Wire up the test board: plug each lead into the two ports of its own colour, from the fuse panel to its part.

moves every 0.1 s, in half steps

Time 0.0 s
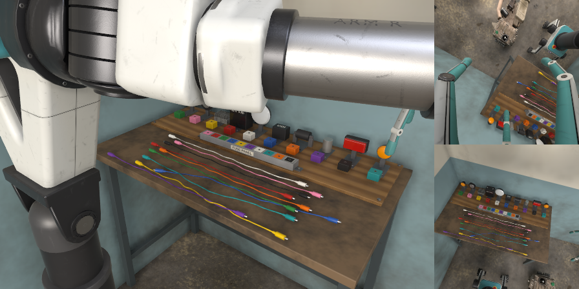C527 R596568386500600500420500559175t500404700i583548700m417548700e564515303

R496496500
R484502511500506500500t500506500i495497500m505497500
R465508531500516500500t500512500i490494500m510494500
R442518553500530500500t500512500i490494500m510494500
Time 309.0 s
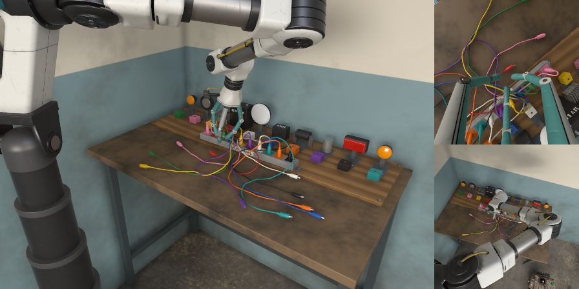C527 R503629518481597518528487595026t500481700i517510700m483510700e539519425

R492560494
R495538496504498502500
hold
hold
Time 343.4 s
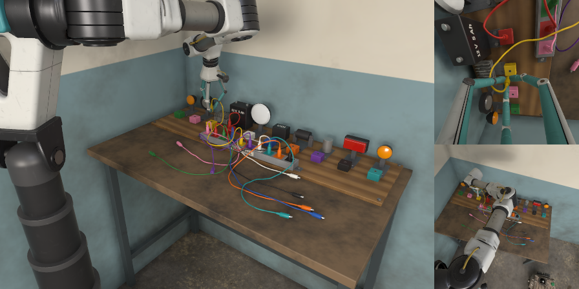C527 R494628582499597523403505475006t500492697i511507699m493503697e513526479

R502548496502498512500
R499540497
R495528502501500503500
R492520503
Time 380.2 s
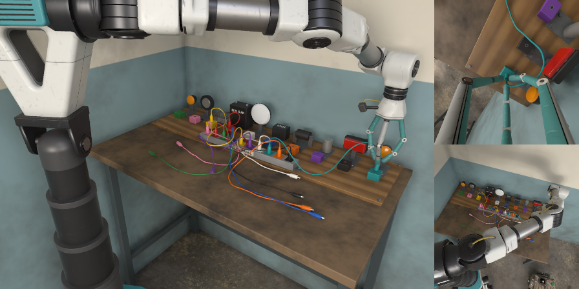C527 R626631478500600500559500581012t500487699i510506699m490506699e550521435

Rt500504500i496498500m504498500
Rt500504500i496498500m504498500
Ri496498500m504498500
Rt500504500i496498500m504497500
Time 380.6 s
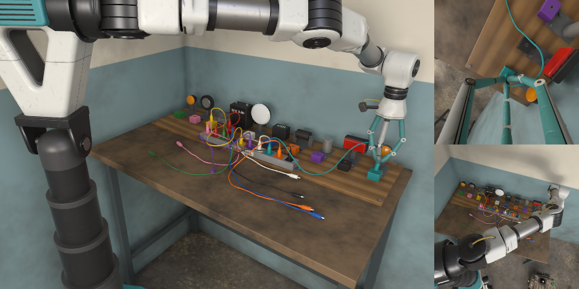C527 R626630478500600500559500581004t500492699i507504700m493504700e550521436

Rt500504501i501500500m499500500
Rt500501500i498499499m502499499
Rt500505498i491495497m509495497
Rt500509496i486491494m515491494
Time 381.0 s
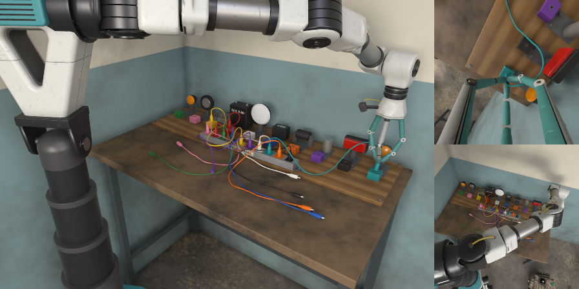C527 R626630478500600500559500581002t500493699i506503700m493504700e550521436

Rt500511495i484491493m516490493
Rm516491493
Rt500511496
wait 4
R493496497
hold
hold
R489496500
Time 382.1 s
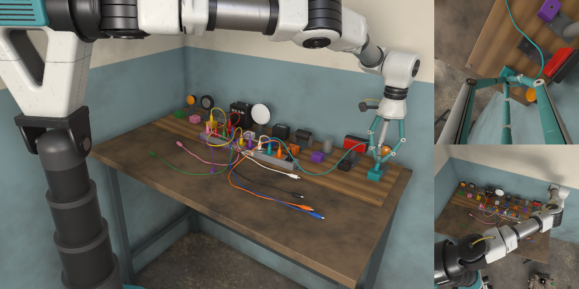C527 R626630478500600500559500581001t500493699i506503699m494503700e550521436

R487498499t500509497i486493495m514492495
R487500499t500508497i487493495m513493495
R490502498i488494495m512493495
R490506498m512494495
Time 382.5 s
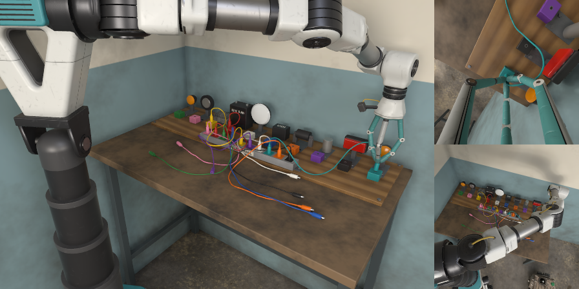C527 R626631478500600500559500580001t500493699i506503699m493503700e550521435

R492512499t500507498i489494496
R491516496m511494496
R491518496
R491520496
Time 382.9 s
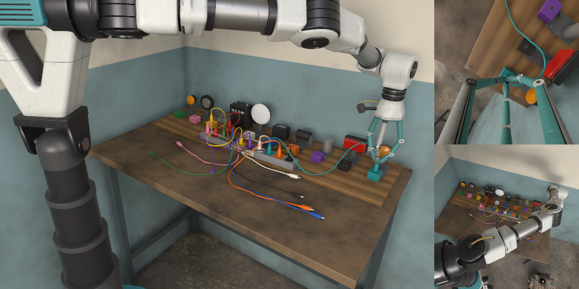C527 R625632478500600500559500580001t500493699i506503699m493503699e550522436

R493520495
R492522494i490495496
R492526494
Ri490495497
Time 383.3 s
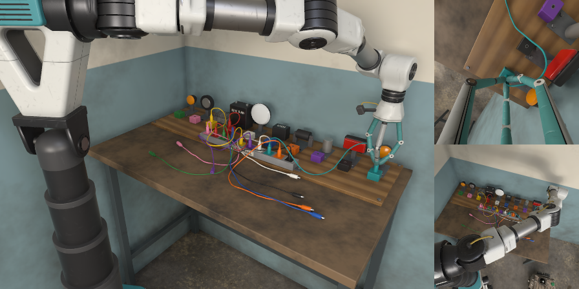C527 R625633478500600500560500580001t500493699i506503698m493503699e550523438

hold
hold
hold
R493512495
R493504497
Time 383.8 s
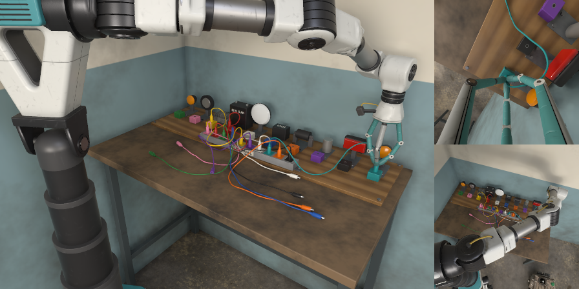C527 R625633478501600501560499580001t500493699i506502699m494504699e550523438

R493498497
R494492498
R494490498
R495490496
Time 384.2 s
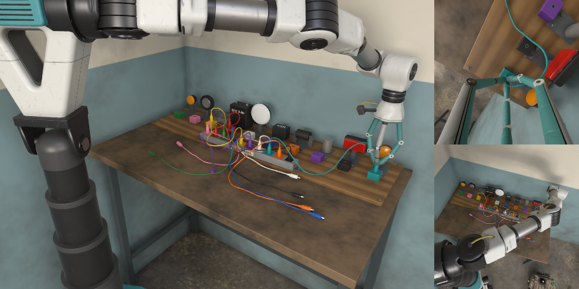C527 R626633478500600500559500580001t500493699i506502699m494504699e550523437

hold
hold
hold
R493494497t500505498i491497497m509495497
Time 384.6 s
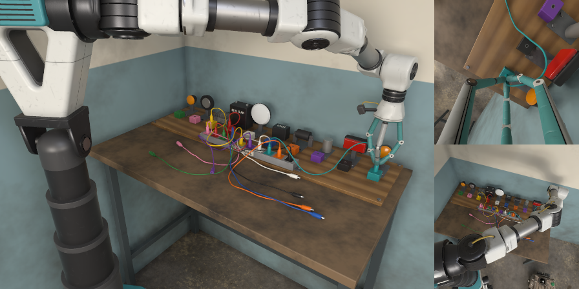C527 R626633478500600500559500581001t500493699i507502700m494504700e550522437

R491494496t500498499i499501498m501499498
Rt500491500i507506500m493504500
R491486496t500489500i510507500m490506500
R490464498t500491501i510506501m490506501
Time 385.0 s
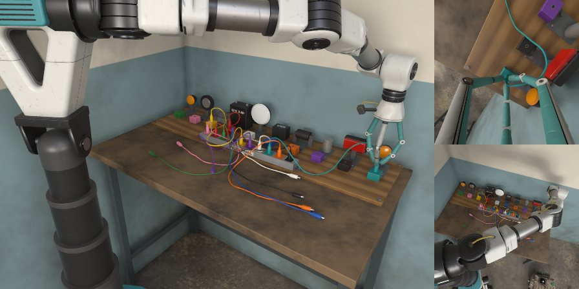C527 R625632478500600500559500580016t500484699i512507699m488507700e550522436

R483438499i505503500m495503500
R462418501500498500500i501501500
R441408501500494500500
R418418504500480500500
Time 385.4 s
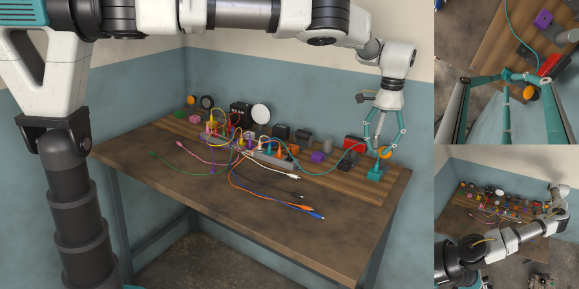C527 R622622478500600500559500581026t500481700i517510700m483510700e551518425

R402432506500468500500e491492409
R388450508500458500500e487500414
R375462512500454500500e484506421
R364472511502454501500e484508430
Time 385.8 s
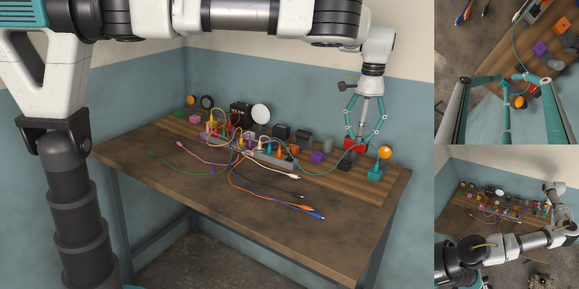C527 R606613480501600500542500591026t500481700i517510700m483510700e549517409

R360480512501456503500
R358490511501456503500
R358498511499458502500
R358504511499456502500
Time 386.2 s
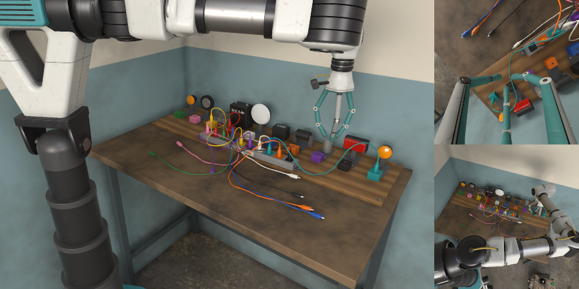C527 R584611482500600500519500598026t500481700i517510700m483510700e546517399

R360510512500456500500e492500477
R364516511499454502500e494504484
R374524509499452502500
R389532509501452503500
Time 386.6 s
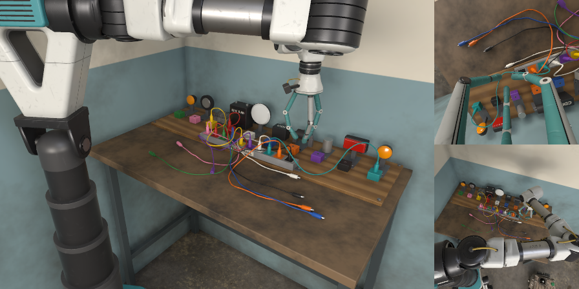C527 R564614484501600499494501600026t500481700i517510700m483510700e545517396

R405538507501452503500
R429546504502454501500
R446550503500458500500
R467552501500472500500
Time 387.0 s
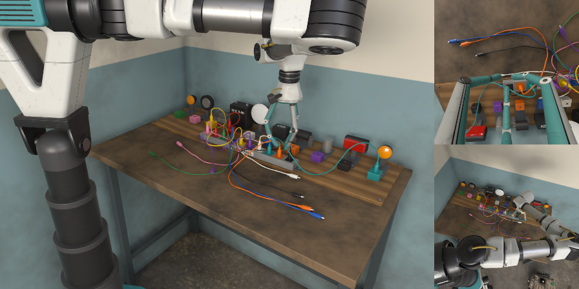C527 R551621485500600500470500595026t500481700i517510700m483510700e546517398

R480548502
R489534500
hold
hold
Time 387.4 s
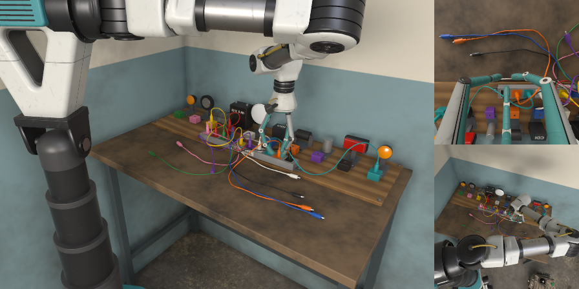C527 R549627485500600500463500593026t500481700i517510700m483510700e547516401

hold
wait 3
R500498500
R502500501
hold
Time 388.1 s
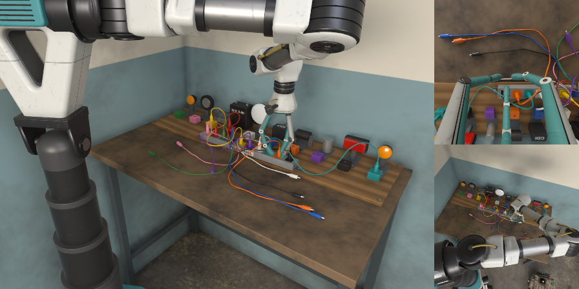C527 R549628485500600500464500593026t500481700i517510700m483510700e547516401

hold
hold
hold
R491500507500514500500t500501500i499499500m501499500
R483502514502530501500
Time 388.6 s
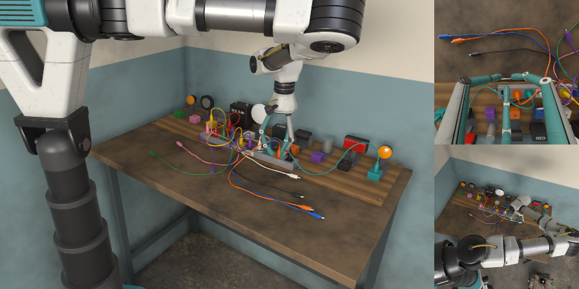C527 R549628486500600500466500594025t500481700i516509700m483510700e547517401

R476504520502544501500
R475506522502548501500
R478508521503550499500
R481510520503550499500
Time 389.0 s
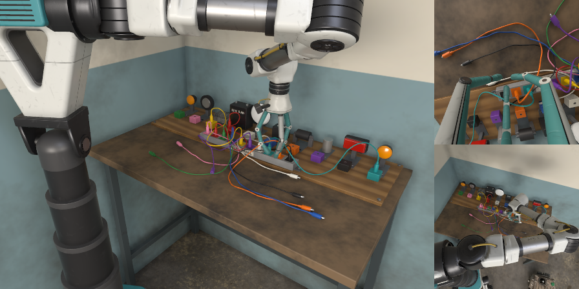C527 R546630489500600501492499600024t500482700i516509699m484509700e548517405

R482510516503552499500
R483512514502552501500
R486512513502552501500
R487512514502552501500
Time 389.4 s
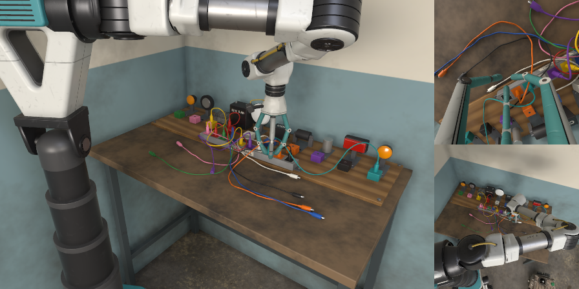C527 R543632492500600502520498598024t500482700i516509699m484509700e549517408

R488512512503550499500
R489514510503550499500
R490514509503550499500
R492516508502550501500
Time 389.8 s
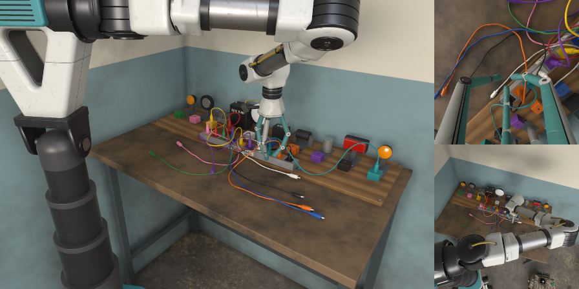C527 R542634494501600503546497589024t500482700i516509700m484509700e549517411

R493524510502544501500
R494532513500534500500
R497540512500520500500
R500540511
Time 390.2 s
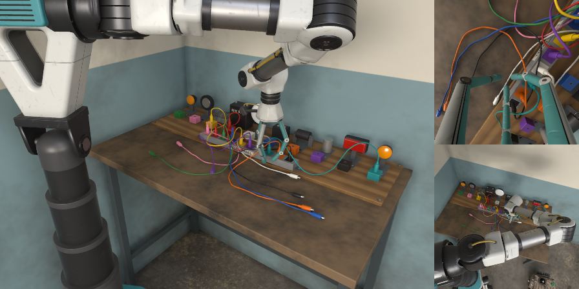C527 R542640496501600502561497579024t500482700i516509700m484509700e550518416

R501528507
hold
R498504499
hold
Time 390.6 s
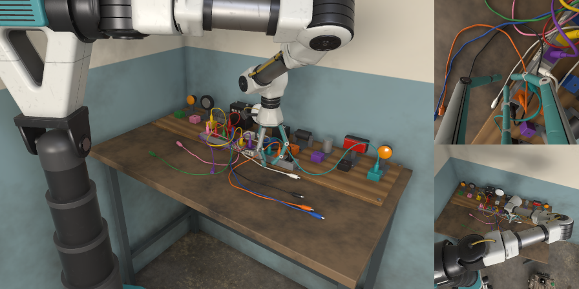C527 R542643497501600503561497579024t500482700i516509700m484509700e550519418

hold
hold
R497502507501502498500
R496508515
R496514515
